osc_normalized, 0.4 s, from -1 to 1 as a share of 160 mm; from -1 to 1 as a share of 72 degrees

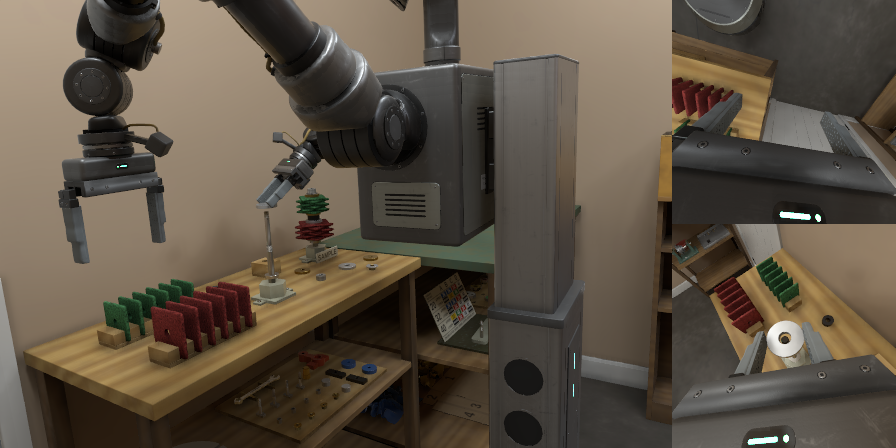R 520 -41 245, 34 69 -64, 89 -45 0, 50. L 327 488 273, 0 0 -100, 0 100 0, 110. Base. Camera -313 910 418, 55 -82 -19, -84 -55 -6

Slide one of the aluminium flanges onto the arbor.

[-0.002, 0.026, -0.066, 0.000, 0.000, 0.000, 0.16, 0.000, 0.000, 0.000, 0.000, 0.000, 0.000, -1.00, 0.000, 0.000, 0.000]
